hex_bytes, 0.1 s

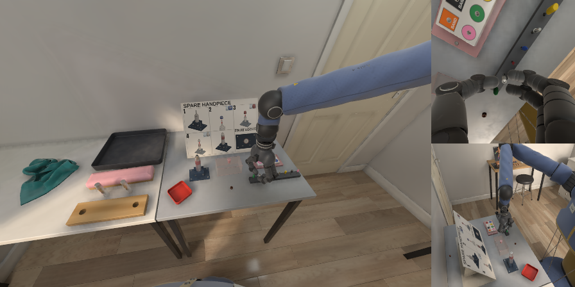R 203 565 410, 6 99 -9, 60 -11 -79, 15, tips 0 -20 158, 15 18 160, -15 18 160. Base. Camera 598, 0 66 75, 100 0 0

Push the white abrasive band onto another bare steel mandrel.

7FF8047E2800800800E76800800800800800800800800800800800800
